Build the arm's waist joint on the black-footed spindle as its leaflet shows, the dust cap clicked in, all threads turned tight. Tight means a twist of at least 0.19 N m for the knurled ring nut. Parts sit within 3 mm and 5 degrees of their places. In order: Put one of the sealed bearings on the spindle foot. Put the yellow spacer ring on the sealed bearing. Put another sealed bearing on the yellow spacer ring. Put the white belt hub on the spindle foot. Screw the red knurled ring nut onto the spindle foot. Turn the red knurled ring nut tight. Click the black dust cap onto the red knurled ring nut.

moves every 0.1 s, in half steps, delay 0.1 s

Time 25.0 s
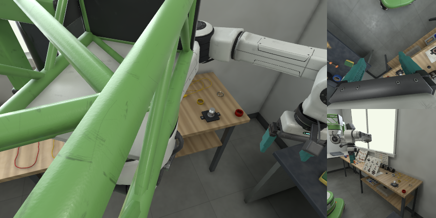C546 R585620327500600500403500524094e523569381

hold
B502501503
B506502509
B511504518
B517507527
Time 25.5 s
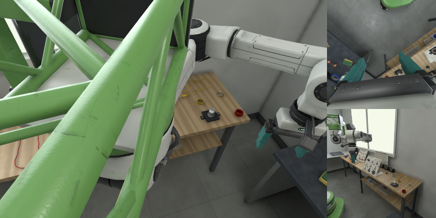C546 R582620331500600500403500523094e520569383

B522509535
B526511543
B529513549
B532514553
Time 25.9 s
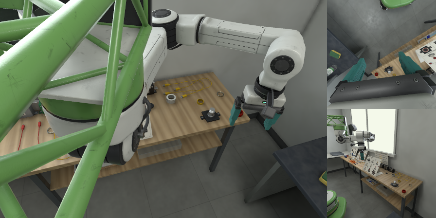C546 R566620355500600500401500511094e501569397

B534515557
B535516559
B536516559
B535515557
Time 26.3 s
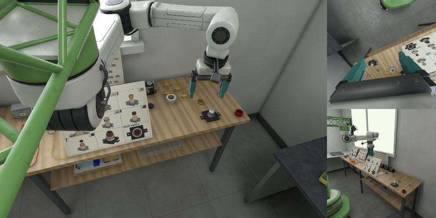C546 R536620386500600500400500493094e465569416

B533514554
B530513550
B526511543
B522509536
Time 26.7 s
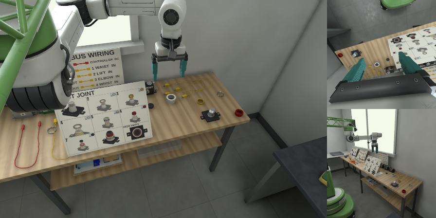C546 R505620410500600500403500477094e429569428

B518507529
B512505520
B506503510
R501498498
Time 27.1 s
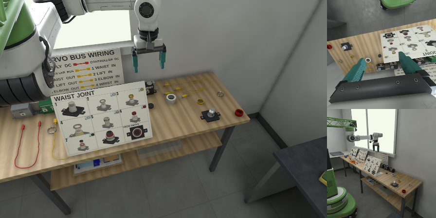C546 R489620419500600500405500470094e408569432

hold
hold
R498500500500500500469
R484510508500502500500
R465520517500504500500
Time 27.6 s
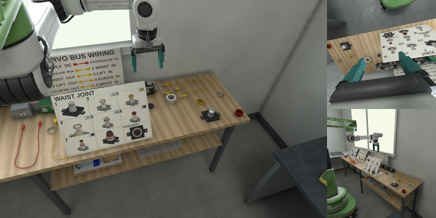C546 R488620419500600500405500470094e407569433

R441534527500508500500
R424546536500510500500
R415552540500510500500
R411554541500512500500e408526464
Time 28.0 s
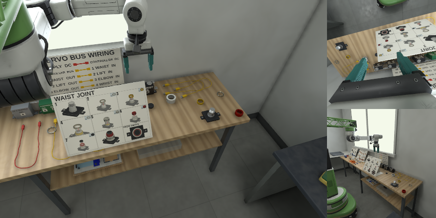C546 R477627425500600500403500475080e394575430

R411554539500512500500
R409554538500510502500
R410556537500510500500
R410558537500510500500e429524450
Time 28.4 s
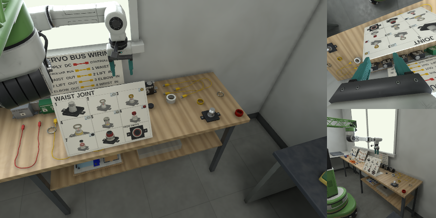C546 R458639434500600500401500483063e376581421

R410558535500510500500e438520450
R409556533500510502500e444522450
R410558529500508502500e448520451
R410560527502508500500
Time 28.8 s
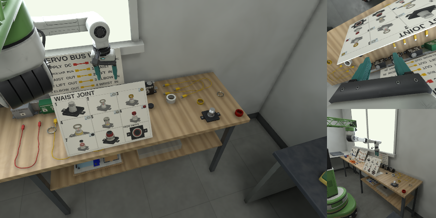C546 R438651441500600499400500491063e362586410

R409560525500508500500
R409562523500508500500
R410564519500506500500e468520455
R408564513500506502500
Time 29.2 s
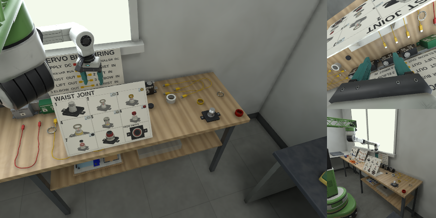C546 R419665447500600499400500497063e353592399

R410564511
R409566507502504500500
R409566499e477524452
R409562492e480520454
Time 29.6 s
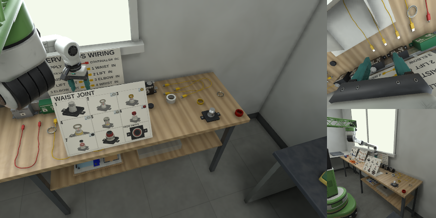C546 R399679449500600499400500501063e347597389

R411560482500494502500e481522451
R412560469500490502500e479524443
R417552449500484500500e476522432
R424544431500480500500e473516420
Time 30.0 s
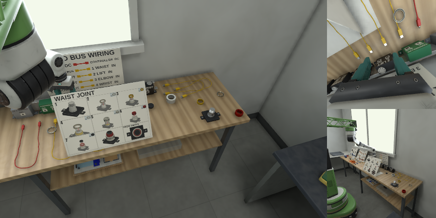C546 R380692446500600500400500498063e343602379

R434542420500472500500
R445544415500466500500
R459548420500460500500
R471550429500458502500
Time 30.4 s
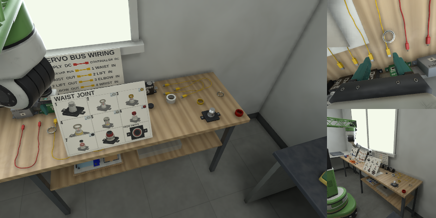C546 R365702429501600500402500478063e338606360

R486542452500470500500
R491530473500484500500e503512481
R498516490
R499504496
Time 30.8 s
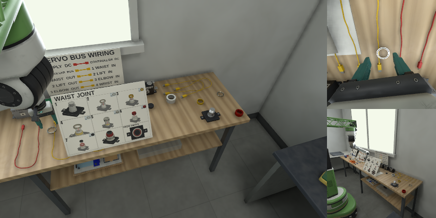C546 R361711418500600500410500457063e339612350

hold
hold
R500500500500498500500
hold
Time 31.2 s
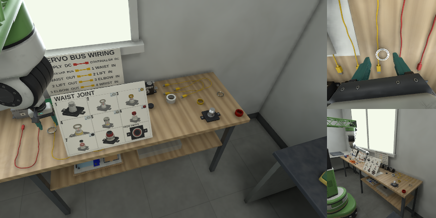C546 R361712418500600500410500456063e339612350

hold
R500498500
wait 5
R498500500
hold
hold
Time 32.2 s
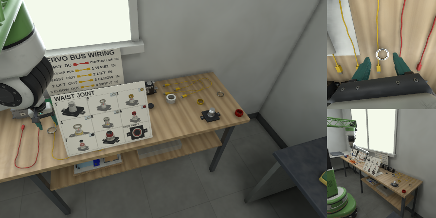C546 R361712418500600500410500455063e339612350

R500498500
hold
R500502500
R498516500
R497530503
R497540505
